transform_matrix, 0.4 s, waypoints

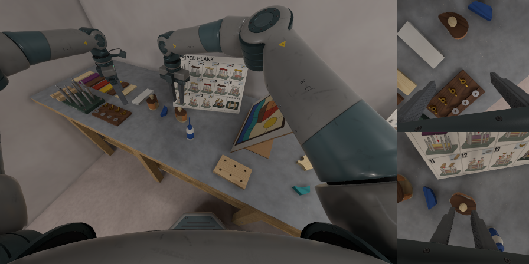R 692 107 135, 0 0 -100, -45 -89 0, 36. L 731 410 138, 0 0 -100, -88 -47 0, 125. Base. Head 0 52. Camera 133 3 579, 62 0 -79, 0 -100 0
right matrix: 0.894 -0.448 -0.001 0.692 -0.448 -0.894 -0.002 0.107 0.000 0.002 -1.000 0.135; gripper: 0.036
left matrix: 0.472 -0.881 0.002 0.731 -0.881 -0.472 -0.001 0.410 0.002 -0.002 -1.000 0.138; gripper: 0.125
base: 0.000 0.000 0.000
head: 0.000 0.902

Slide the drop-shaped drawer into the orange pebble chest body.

right matrix: 0.894 -0.448 -0.001 0.691 -0.448 -0.894 -0.001 0.107 -0.001 0.002 -1.000 0.072
left matrix: 0.472 -0.881 0.002 0.731 -0.881 -0.472 0.000 0.409 0.001 -0.002 -1.000 0.138
